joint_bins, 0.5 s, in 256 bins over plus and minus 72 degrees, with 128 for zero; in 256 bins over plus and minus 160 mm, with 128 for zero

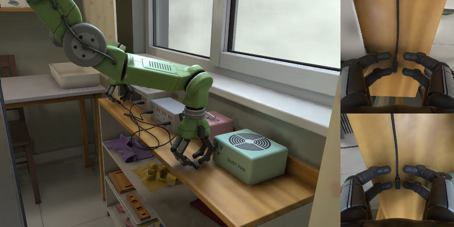R joints 12 -15 37 54 27 -91 20, 416 -265 7, 0 0 -100, 100 -8 0, 20, tips 18 -18 131, 18 18 131, -18 18 131, -18 -18 130. L joints 33 11 7 62 151 96 119, 424 422 14, 0 0 -100, -100 -3 0, 20, tips 18 18 130, 18 -18 130, -18 -18 131, -18 18 131. Torso joints 844. Base. Camera -24 -915 436, 46 83 -33, 88 -48 1

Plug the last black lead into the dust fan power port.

128 131 125 125 126 132 126 41 128 128 128 128 128 128 128 128 128 128 128 128 128 133 124 121 132 119 126 40 128 128 128 128 129 128 128 128 128 128 128 128 128 128 128 128
